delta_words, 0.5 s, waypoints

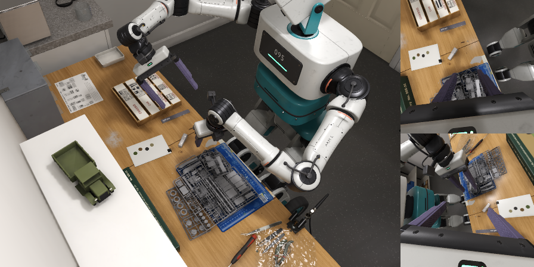R -56 880 849, 58 78 -25, -82 56 -15, 128. L 50 1012 755, -11 95 30, 93 0 37, 65. Base. Camera 1127, 2 79 61, 100 -2 0

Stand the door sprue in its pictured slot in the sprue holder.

L right 2 down 72 near 5 B500500500
